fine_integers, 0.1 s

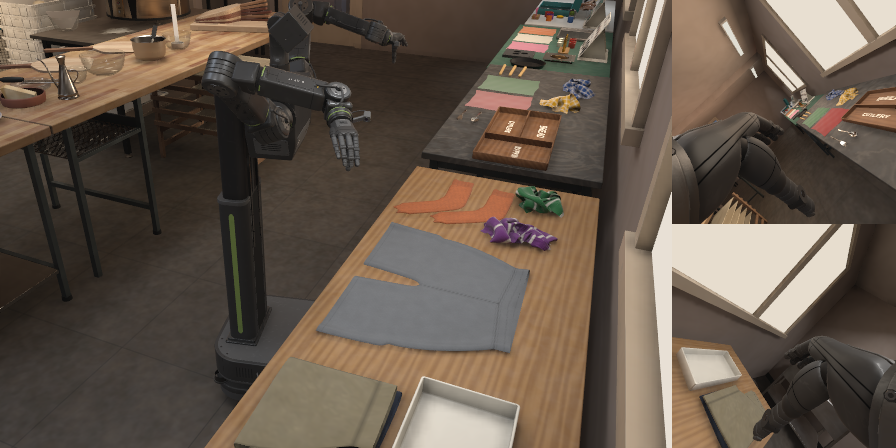R 368 -577 1264, 16 -48 -86, 27 -82 50, 81, tips 13 -10 103, 18 89 104, 3 90 105, -11 90 102, -24 88 86. L 401 558 1262, 21 46 -86, -37 -78 -50, 81, tips 13 10 103, 18 -89 104, 3 -90 105, -11 -90 102, -24 -88 86. Base. Camera 535 -1856 1836, -13 86 -49, 99 16 1
36838,-57733,126403,25854,4124,1121,8060,1253,-1036,10329,1775,8900,10427,331,8963,10528,-1054,8991,10217,-2366,8785,8576,40089,55836,126182,-25602,5665,-1493,8060,1266,1036,10330,1772,-8907,10424,337,-8957,10524,-1053,-9008,10211,-2367,-8790,8573,0,0,0

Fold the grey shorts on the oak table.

36836,-57736,126401,25863,4125,1122,8060,1252,-1034,10330,1776,8898,10428,329,8961,10529,-1056,8989,10218,-2367,8783,8577,40063,55984,125930,-25688,5687,-1461,8060,1266,1036,10330,1772,-8907,10424,337,-8957,10524,-1053,-9008,10211,-2367,-8790,8573,-1,0,0
